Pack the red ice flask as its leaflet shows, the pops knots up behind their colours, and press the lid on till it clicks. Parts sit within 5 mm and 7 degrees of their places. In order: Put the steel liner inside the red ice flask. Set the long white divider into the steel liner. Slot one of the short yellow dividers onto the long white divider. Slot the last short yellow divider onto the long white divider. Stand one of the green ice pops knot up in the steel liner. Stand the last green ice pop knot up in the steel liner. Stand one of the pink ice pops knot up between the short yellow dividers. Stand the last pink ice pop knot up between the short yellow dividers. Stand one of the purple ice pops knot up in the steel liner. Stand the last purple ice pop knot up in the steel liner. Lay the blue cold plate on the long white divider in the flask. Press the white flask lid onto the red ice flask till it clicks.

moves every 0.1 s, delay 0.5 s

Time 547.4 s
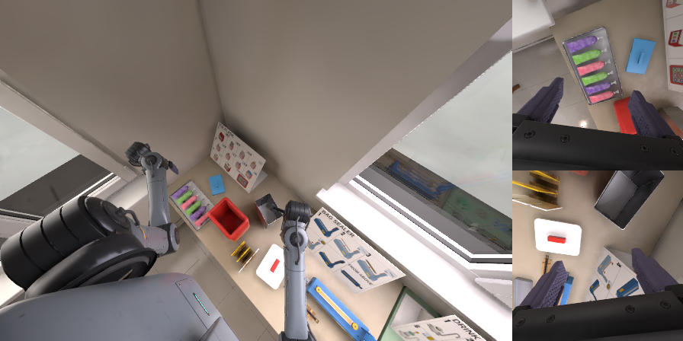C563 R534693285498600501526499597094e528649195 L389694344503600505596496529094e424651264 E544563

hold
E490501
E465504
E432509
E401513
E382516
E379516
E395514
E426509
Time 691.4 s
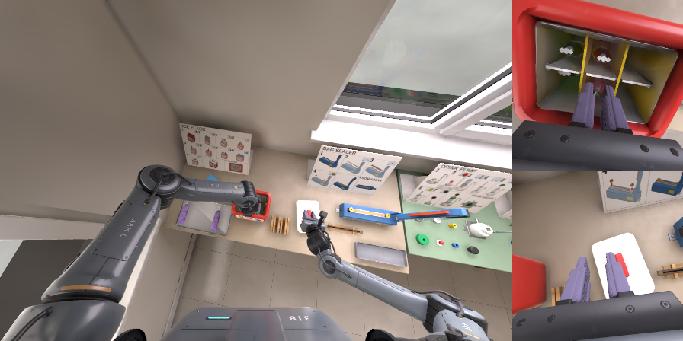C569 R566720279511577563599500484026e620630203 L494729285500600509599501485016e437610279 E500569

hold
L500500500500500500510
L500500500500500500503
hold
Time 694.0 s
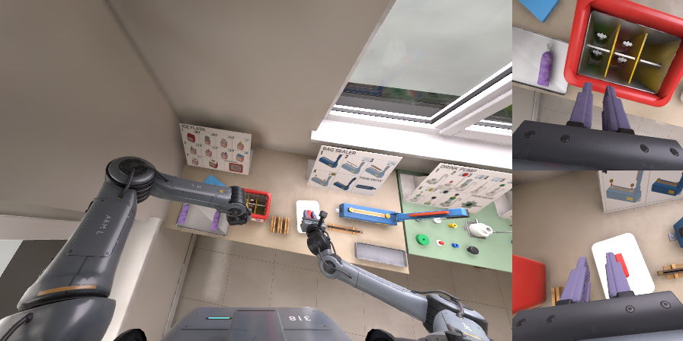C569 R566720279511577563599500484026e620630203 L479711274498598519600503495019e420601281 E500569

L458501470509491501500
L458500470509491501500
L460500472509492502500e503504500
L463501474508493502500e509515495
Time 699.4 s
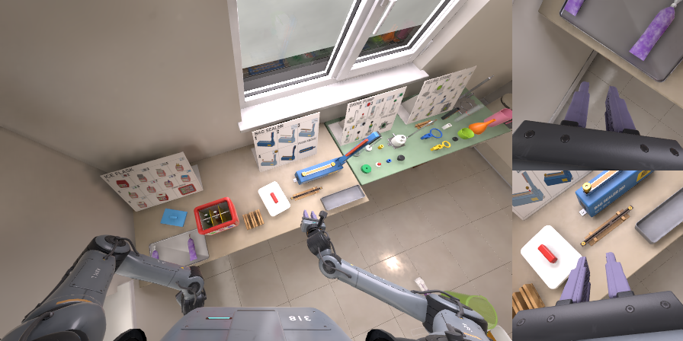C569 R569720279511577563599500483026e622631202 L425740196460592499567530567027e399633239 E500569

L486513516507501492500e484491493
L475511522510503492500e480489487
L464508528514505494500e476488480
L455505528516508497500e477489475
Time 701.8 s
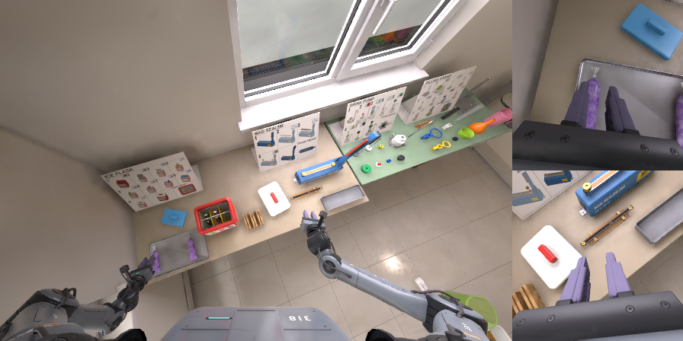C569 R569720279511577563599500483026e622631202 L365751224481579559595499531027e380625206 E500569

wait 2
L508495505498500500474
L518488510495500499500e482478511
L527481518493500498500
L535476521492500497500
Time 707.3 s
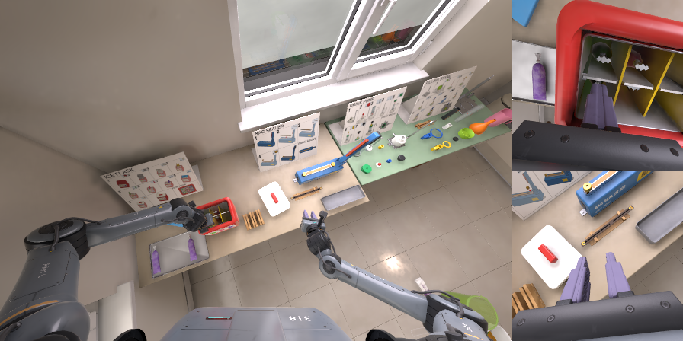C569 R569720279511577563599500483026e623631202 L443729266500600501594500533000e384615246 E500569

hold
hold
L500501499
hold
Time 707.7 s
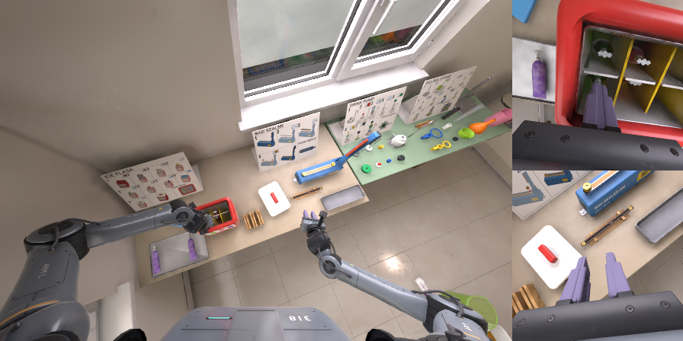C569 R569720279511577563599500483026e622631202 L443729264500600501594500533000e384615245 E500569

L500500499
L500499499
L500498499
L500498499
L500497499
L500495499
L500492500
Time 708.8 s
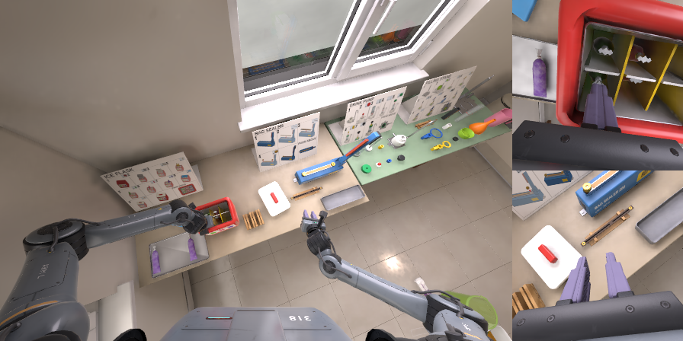C569 R569720279511577563599500483026e623630202 L443728264500600500594500533000e383614245 E500569

L519499515
L519501514
L515501512
L508500507
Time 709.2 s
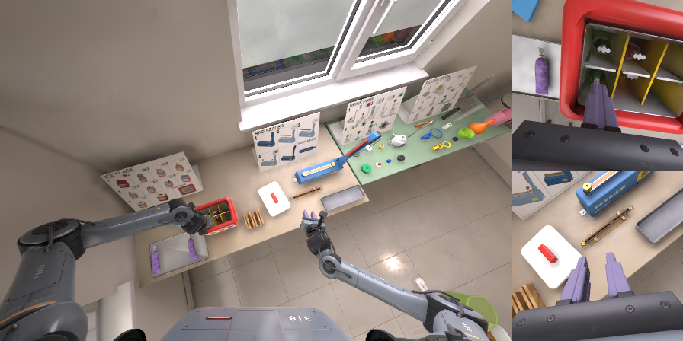C569 R569720279511577563599500483026e622631202 L445724264500600500594500533000e384614247 E500569

L503500503e503498505
L501500501
hold
hold
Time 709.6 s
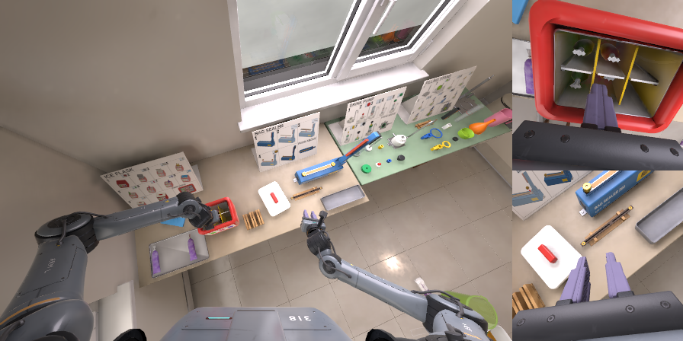C569 R569720279511577563599500483026e622631202 L452724270500600500594500533000e390617252 E500569

hold
L499505500
L500509500
L500511499
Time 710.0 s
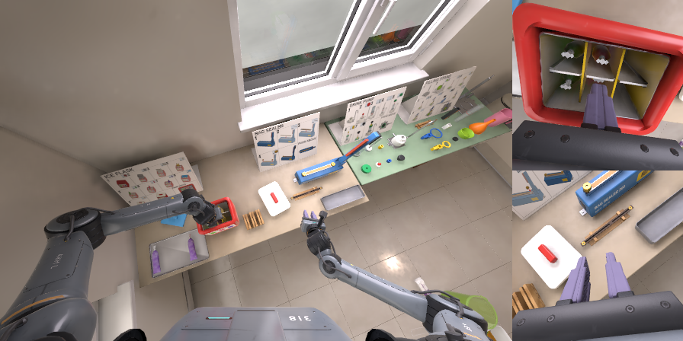C569 R569720279511577563599500483026e622631202 L454724272500600500594500533000e391616253 E500569

L501510500
L500507500
L500504500
L500503500
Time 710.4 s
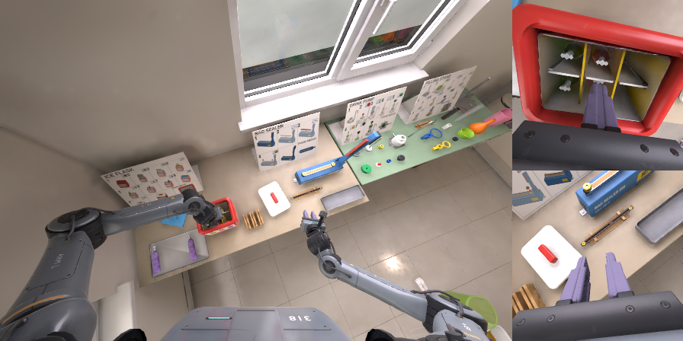C569 R569720279511577563599500483026e622631202 L453726272500600500594500533000e392617253 E500569

L500503500
hold
hold
L500502498
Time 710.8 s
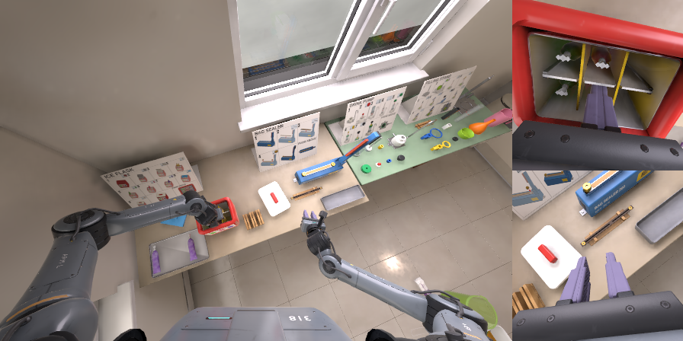C569 R569720279511577563599500483026e622631202 L453729272500600500594500533000e393619253 E500569

L501502497
L501502496
L501502496
L501502495
L502502495
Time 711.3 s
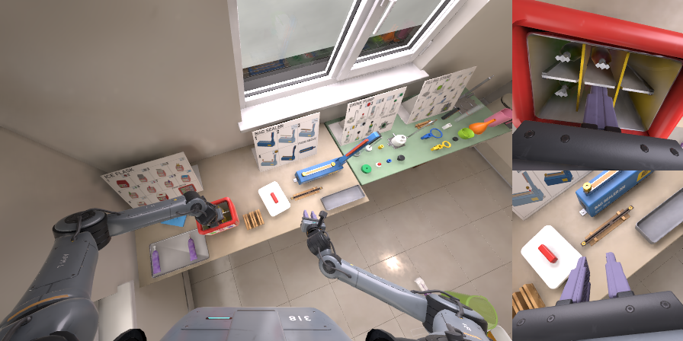C569 R566720279511577563599500483026e619630202 L450729271500600501594500533000e390618252 E500569

L502502495
L502502495
L501502496
L501502496
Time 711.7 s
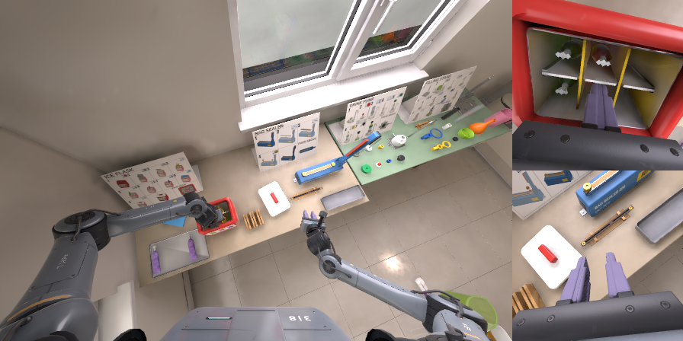C569 R569720279511577563599500483026e622631202 L454730270500600501594500533000e393619252 E500569

L501502496
L501502495
L501502497
hold
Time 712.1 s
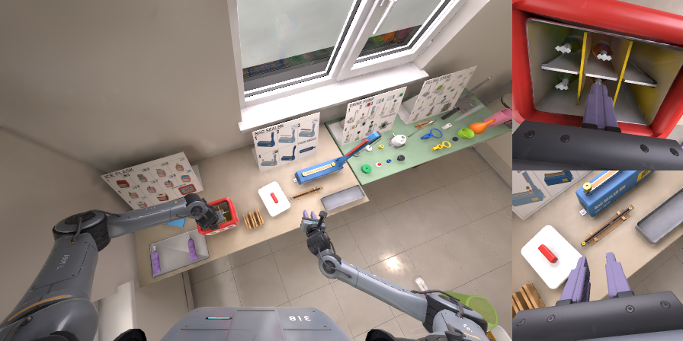C569 R569720279511577563599500483026e622631202 L455729269500600501594500533000e393619252 E500569

hold
L500501498
hold
L500500498
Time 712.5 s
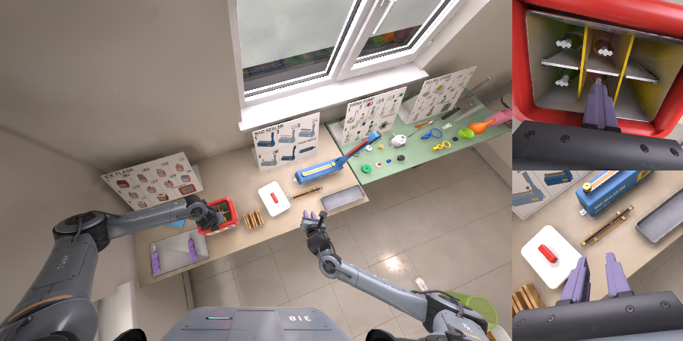C569 R569720279511577563599500483026e622631202 L455729268500600501594500533000e393619251 E500569

L500499498
hold
L501498498
hold
L501497499
L501494500
L500489500
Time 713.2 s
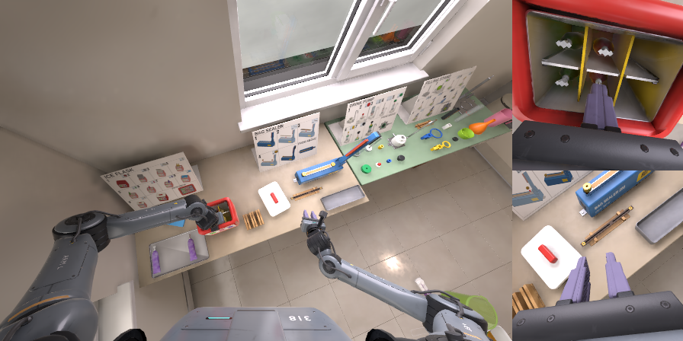C568 R569720279511577563599500483026e622631202 L455729268500600501594500534000e392619251 E500569

L500483501
L500479501
L499481502
L499485501
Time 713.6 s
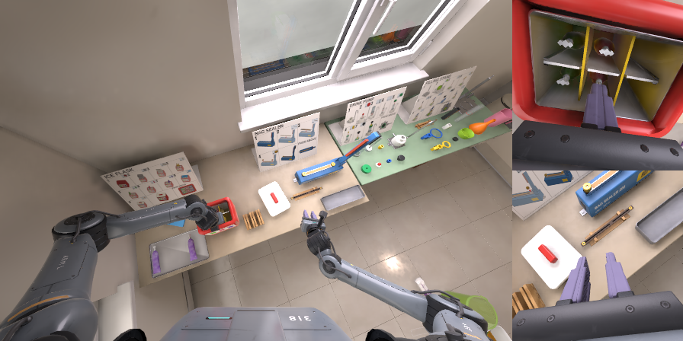C569 R569720279511577563599500483026e622631202 L455728267499600500594500533000e392619251 E500569

L500491501
L500496501
L500499500
hold
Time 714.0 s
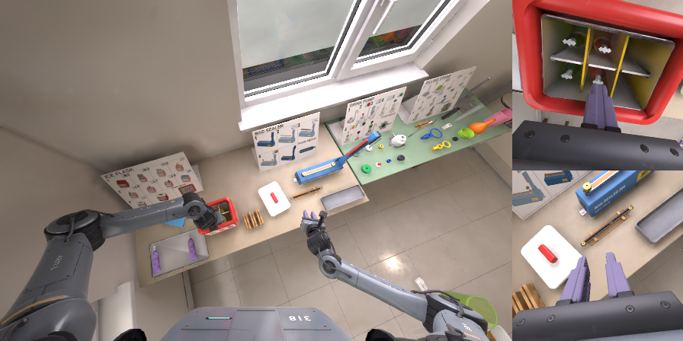C569 R569720279511577563599500483026e622631202 L455721268500600501594500533000e390616252 E500569

hold
L496496498500500500526
L491492495502500500500
L479491490504500501500
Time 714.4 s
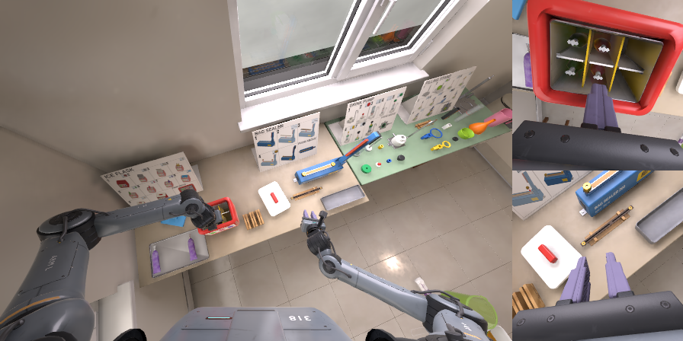C569 R569720279511577563599500483026e622631202 L455717268500600500594500533000e389615252 E500569

L468494484506500502500
L459494481508500503500
L456493478509500503500
L457493479509500503500
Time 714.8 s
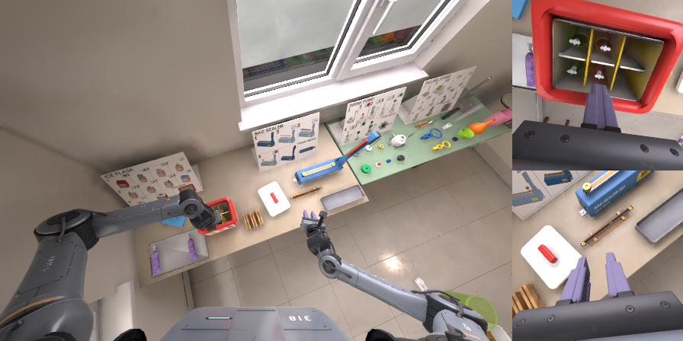C569 R569720279511577563599500483026e622631202 L453716267500600502594500533000e387614251 E500569

L459496480508501503500
L465503483507501502500
L469511485507500501500
L468519484508500502500
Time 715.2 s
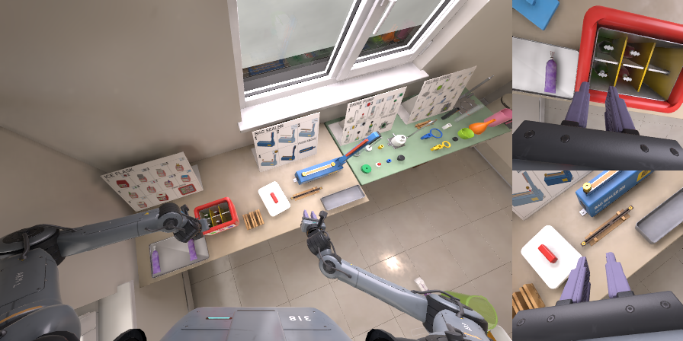C569 R569720279511577563599500483026e622631202 L436712259496599513594500533026e373605237 E500569

L464524482508500503500
L461527482508500503500e500505491
L461527482509501502500e503510495
L462527482509501502500
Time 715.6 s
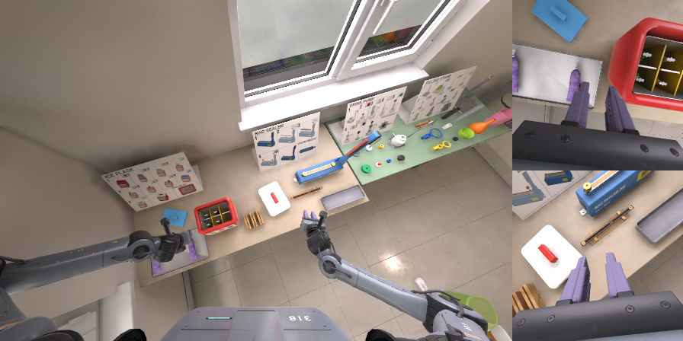C569 R569720279511577563599500483026e623631202 L420714251492597523594500533026e364595223 E500569

L461527481508500503500
L462527481508500503500
L462526481509501502500
L461527481509501502500
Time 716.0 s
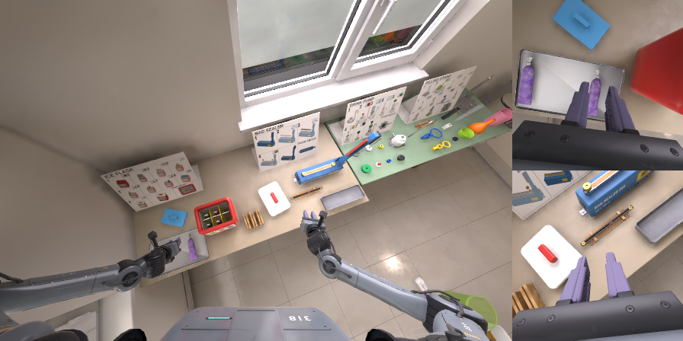C569 R569720279511577563599500483026e622631202 L404725243488593535595500532026e364597219 E500569

L462526480508500503500
L464525482507500503500
L466524483507500503500
L474517487506500502500
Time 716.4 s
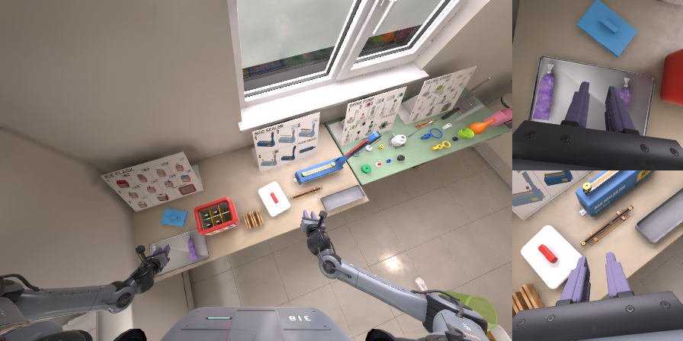C569 R566720279511577563599500483026e619630202 L383736234485588546595500531026e364606215 E500569

L484511491503499501500
L491506496501499501500
L496502499
hold
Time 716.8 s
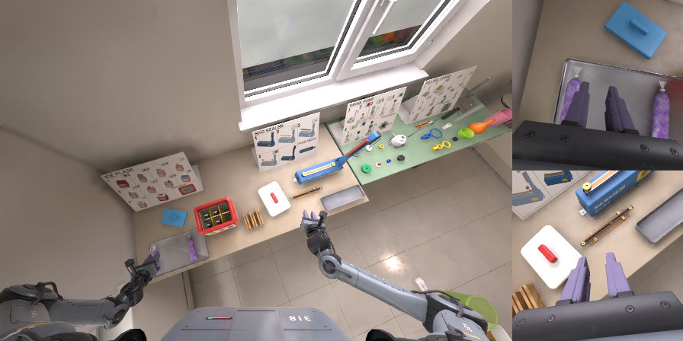C569 R566720279511577563599500483026e619630202 L367747226482581556595500531026e372619209 E500569

hold
hold
L497507506
L495514513
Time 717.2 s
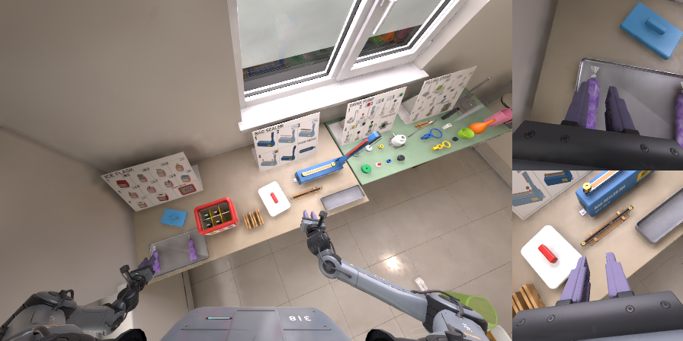C569 R566720279511577563599500483026e619630202 L363750224481579558595500531026e376624205 E500569

L494518518
L492519520
L492517518
L494515515
L495513512
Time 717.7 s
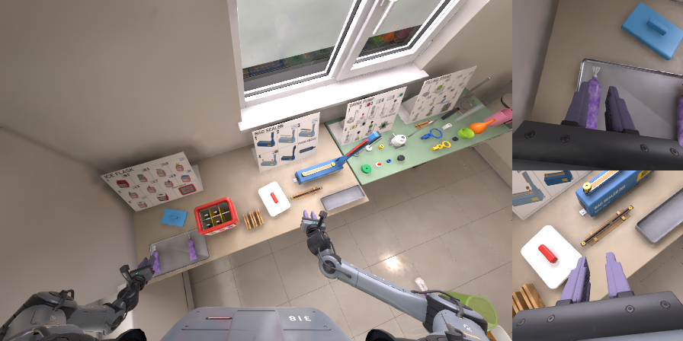C569 R566720279511577563599500483026e619630202 L361752226481579558595500531026e378626205 E500569

L496512511
L496510509
L497507507e525516493
L497504503e522513492
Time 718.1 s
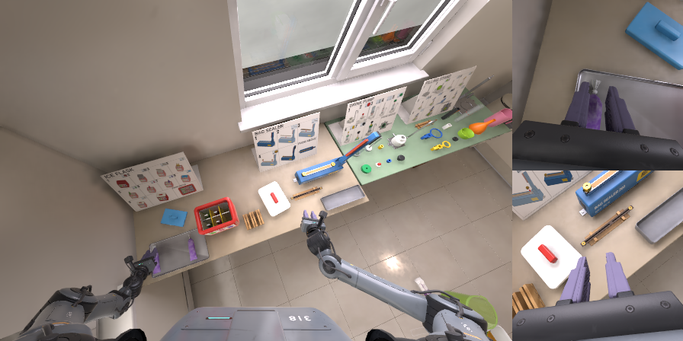C569 R566720279511577563599500483026e619630202 L358760234481579558595500531026e386633205 E500569

L499502502e518510492
L500501502
hold
hold
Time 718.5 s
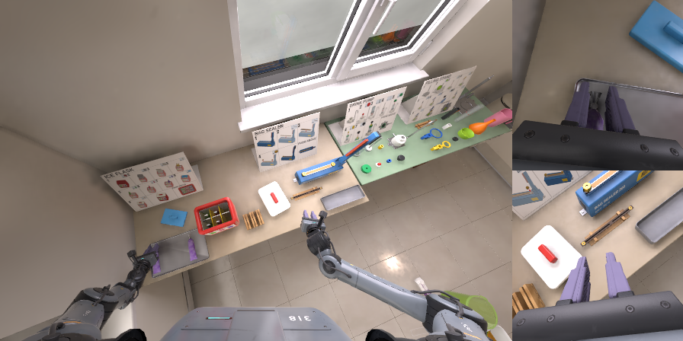C569 R566720279511577563599500483026e619630202 L357765238481579558595500531026e397640203 E500569

hold
hold
hold
L500502500499500500497
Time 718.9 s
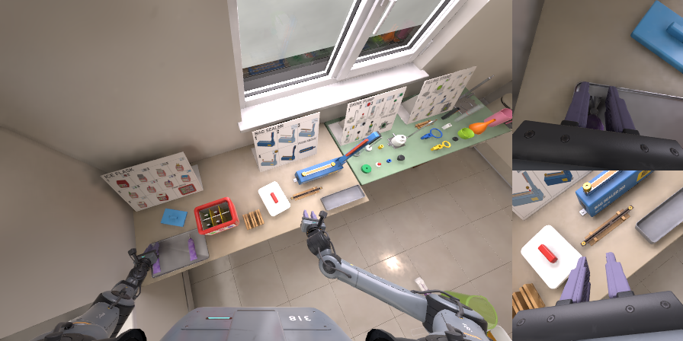C569 R569720279511577563599500483026e622631202 L360766240481579558595500531026e404643201 E500569

L499502502
hold
hold
L500500500501500500497
hold
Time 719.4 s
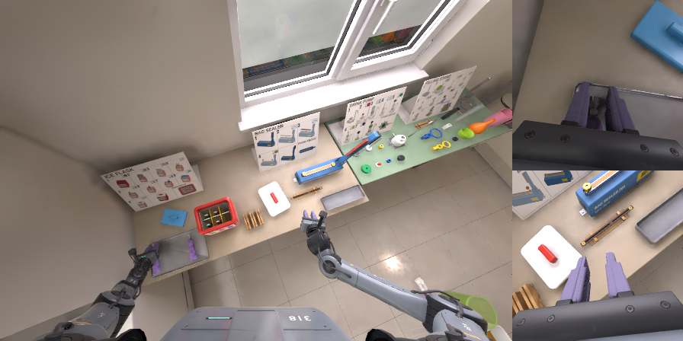C569 R566720279511577563599500483026e619630202 L356766239481579558595500531026e401643201 E500569

L500500500500500500497
hold
L500500500500500500497
hold
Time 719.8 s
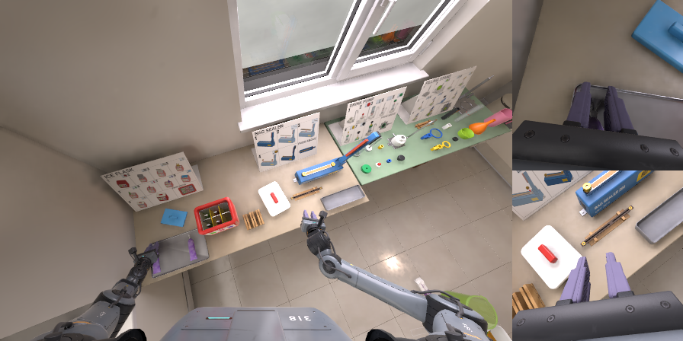C569 R566720279511577563599500483026e619630202 L356766240481580557595500531020e401643201 E500569

hold
L500495498e469483512
L500489498e452471518
L498481500e458471515
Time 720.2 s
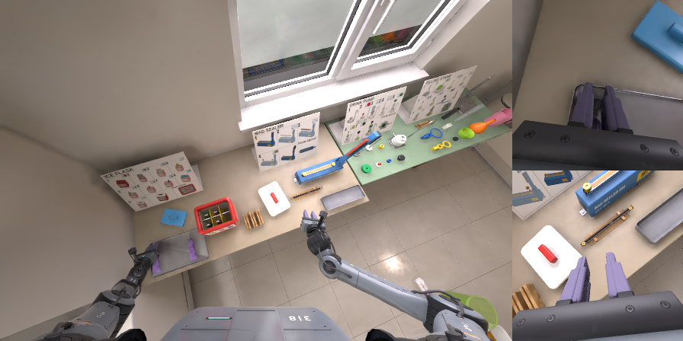C569 R569720279511577563599500483026e623630202 L359766240481579558595500531016e404643201 E500569

L503475495500500499496
L506467489500500499509
L504462483497500499500
L506461475493501498500
L510466470490501496500
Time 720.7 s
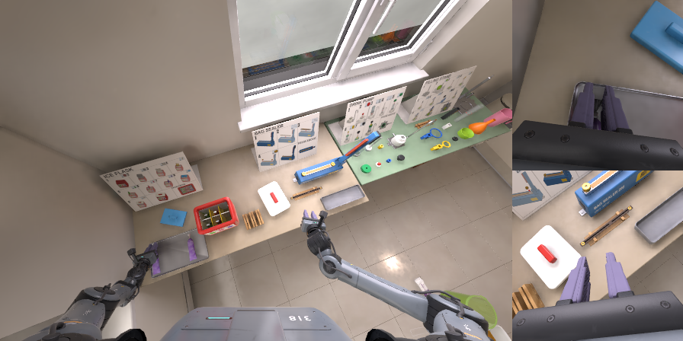C569 R565720278511577563598500483026e618631201 L354763240481579558595500531016e385635207 E500569

L511474467487500495500
L512482466485500494500
L511487466485500494500
L510491468485501495500
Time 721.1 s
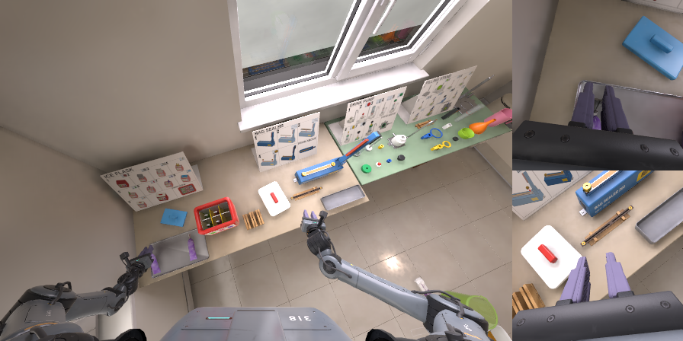C569 R569720279511577563599500483026e623630202 L361748234481581555595500532016e372615210 E500569

L510495471484501495500
L508498475484500495500
L507500478484500494500
L505501485488500496500
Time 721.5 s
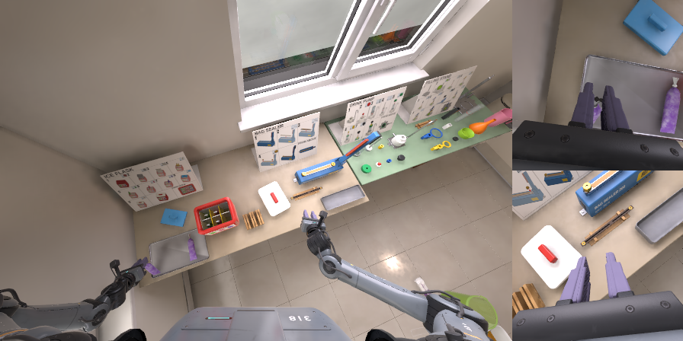C569 R569720279511577563599500483026e623630202 L366738219488592538595500532016e364599209 E500569

L503501494494500498500
hold
hold
hold
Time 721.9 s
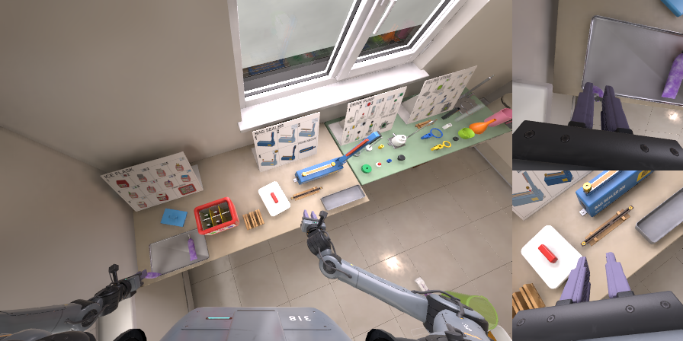C569 R569720279511577563599500483026e623630202 L370735207495599515595500531016e361592210 E500569

L500489500500500500506
L501477501
L504473505
L511475511
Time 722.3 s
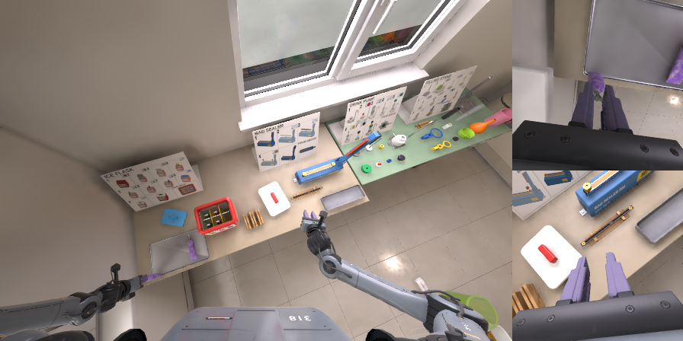C569 R569720279511577563599500483026e623630202 L371736204498600507595500531016e361592210 E500569

L521475520
L529473526500499500500
L532471530
L533470530
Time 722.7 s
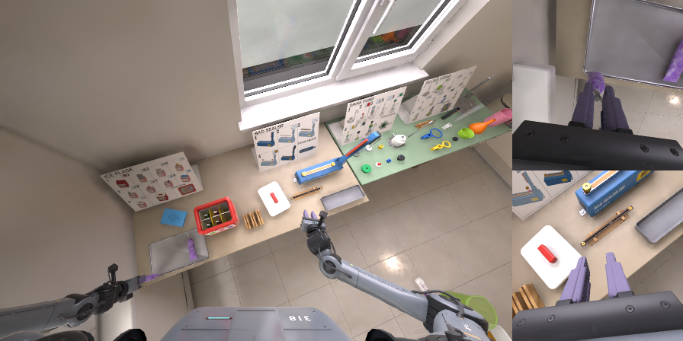C569 R569720279511577563599500483026e623630202 L371729204498600507595500531016e359584208 E500569

L533470530
L534470531
L534470531
L534470531
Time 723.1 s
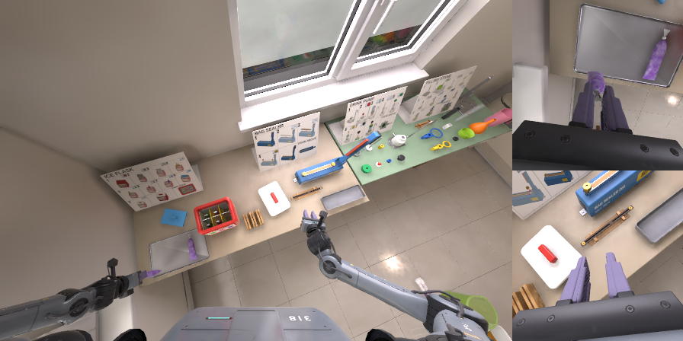C569 R569720279511577563599500483026e623630202 L381717214498600507595500532015e358574206 E500569

L534471531
L534471531
L534472531499499500500
L535473532
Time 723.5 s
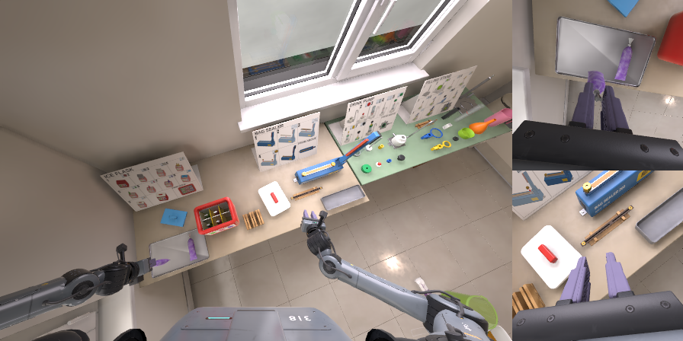C569 R569720279511577563599500483026e623630202 L396704227498600507595500532015e357570206 E500569

L536477533e510528544
L537481534
L538484536
L540489535e528523561
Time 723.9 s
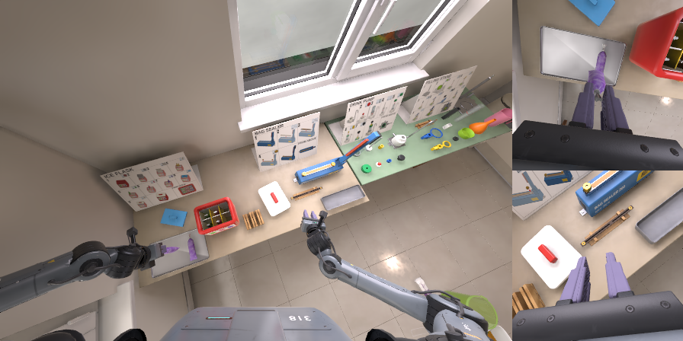C569 R569720279511577563599500483026e623630202 L411691241498600507595500532015e358575211 E500569

L541494536e533512564
L540497537e537500563
L540498536e540490559
L540499536e542485553
